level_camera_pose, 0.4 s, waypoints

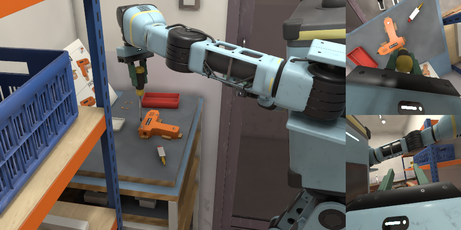R 191 436 990, -42 -48 -77, -87 -3 50, 52. L -112 477 1073, 10 98 -15, -77 -2 -64, 29. Base. Camera 1571, 0 49 87, 100 0 0
R548609498458452423413497550052 L472619518510598485423498436029 B500500500

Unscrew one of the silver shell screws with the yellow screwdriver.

L472621518511598485423499436000
